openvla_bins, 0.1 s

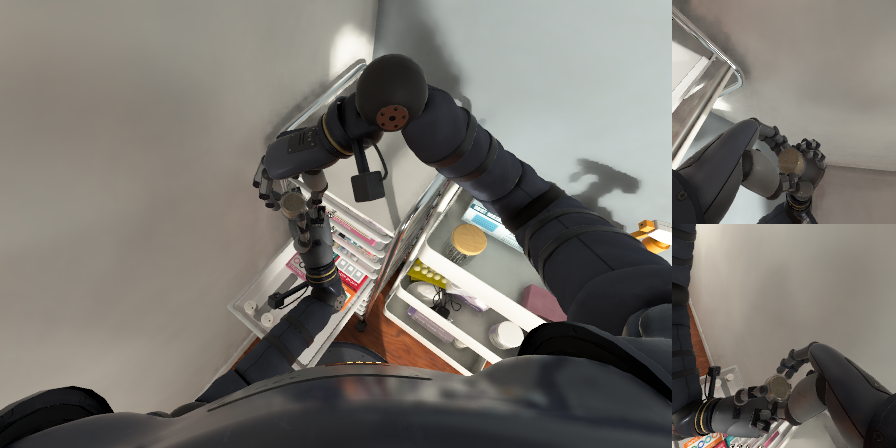R -67 -36 462, -10 48 87, -99 -9 -6, 38, tips 15 19 124, 24 72 126, 6 72 125, -10 41 66, -22 40 59. L -64 -27 483, 0 -48 -88, 33 83 -45, 29, tips 14 -24 124, 23 -70 126, 6 -66 125, -10 -43 56, -22 -42 50. Camera 1423, 0 -48 -88

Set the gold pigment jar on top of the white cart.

128 128 128 128 128 128 62 128 131 127 127 126 127 128 131 127 128 128 128 128 128 128 128 128 128 128 128 128 37 128 128 128 128 128 128 128 128 128 128 128 128 128 128 128
